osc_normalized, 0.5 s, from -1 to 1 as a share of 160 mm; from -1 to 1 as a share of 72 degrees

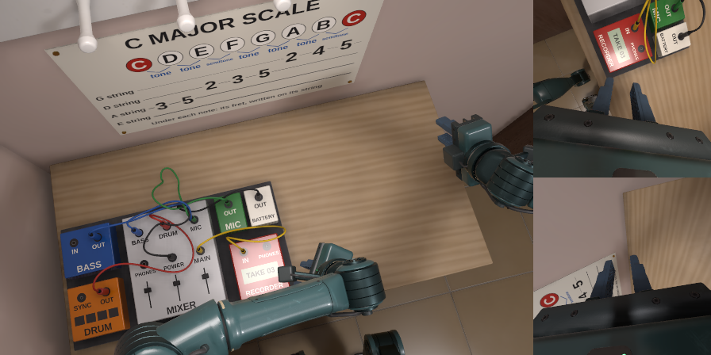R 585 -239 232, 70 1 -71, -70 -12 -70, 26. L 385 87 184, 19 28 -94, 84 -55 0, 28. Base. Camera 347 155 1039, 27 -5 -96, -23 -97 -1

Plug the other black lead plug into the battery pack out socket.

done
